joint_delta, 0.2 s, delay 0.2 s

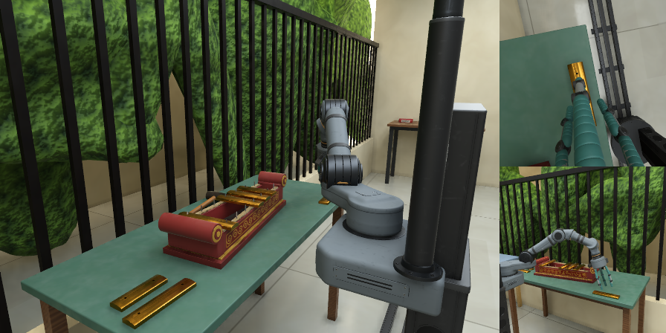R joints 40 26 51 65 -25 55 -17, 372 -629 74, 0 -33 -94, -85 -50 17, 65. Torso joints 629. Base. Camera -95 873 526, 50 -83 -24, -86 -51 -1

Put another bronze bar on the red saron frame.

R493512515508503468521500 B500500500
